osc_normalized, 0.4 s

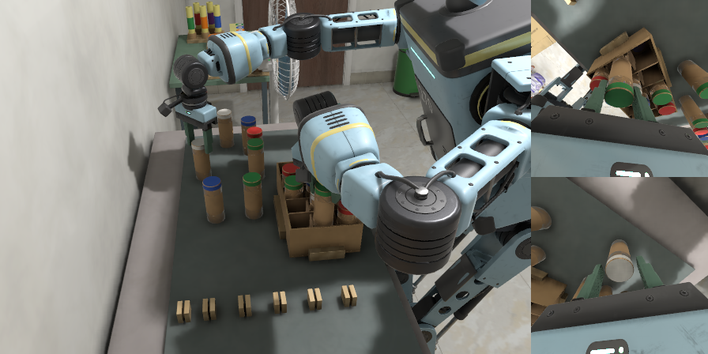R 666 -143 119, 1 0 -100, 76 -65 1, 58. L 361 150 170, -14 -17 -97, 76 -65 1, 43. Base. Camera 475 909 752, 1 -81 -58, -100 1 -3

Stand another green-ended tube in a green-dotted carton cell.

[0.003, 0.001, -0.035, 0.000, 0.000, 0.000, -0.05, -0.001, -0.004, -0.296, 0.000, 0.000, 0.000, 0.31, 0.000, 0.000, 0.000]
